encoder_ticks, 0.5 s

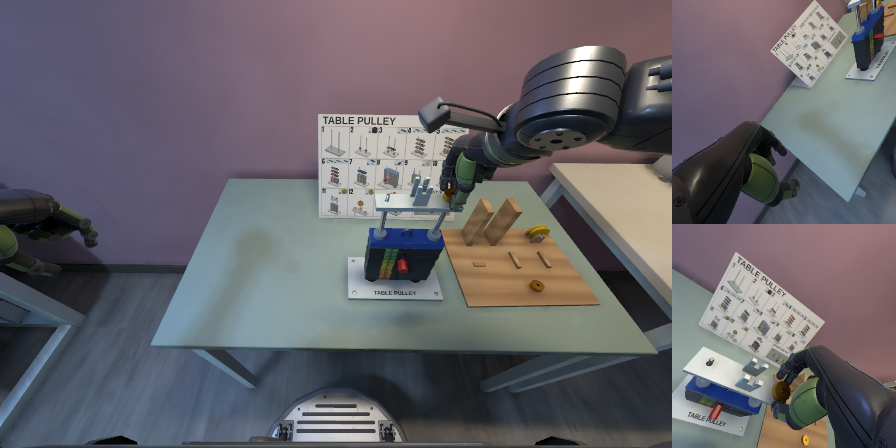R joints 131 54 -112 128 80 -80 83, 423 -199 296, -1 0 -100, 99 -16 -1, 29, tips 13 24 124, 24 69 125, 6 68 125, -10 40 62, -21 39 55. L joints 59 117 -49 126 117 -55 -14, 311 396 277, 0 -1 -100, -90 43 -1, 23, tips 15 -20 125, 15 -74 125, 6 -43 74, -10 -40 66, -21 -39 60. Torso joints 339. Base. Head 0 49. Camera 98 1 585, 66 0 -75, 0 -100 0
3540,2658,777,3505,2958,1140,2991,29,13,24,124,24,69,125,6,68,125,-10,40,62,-21,39,55,2717,3382,1488,3481,3382,1420,1891,23,15,-20,125,15,-74,125,6,-43,74,-10,-40,66,-21,-39,60,339,0,0,2048,2049,2601

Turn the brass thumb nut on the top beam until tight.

3473,2795,826,3421,3176,1362,2257,23,14,28,125,24,66,126,6,65,126,-9,40,65,-21,39,60,2717,3382,1492,3479,3383,1416,1892,23,15,-20,125,15,-74,125,6,-43,74,-10,-40,65,-21,-39,60,337,0,0,2048,2049,2601
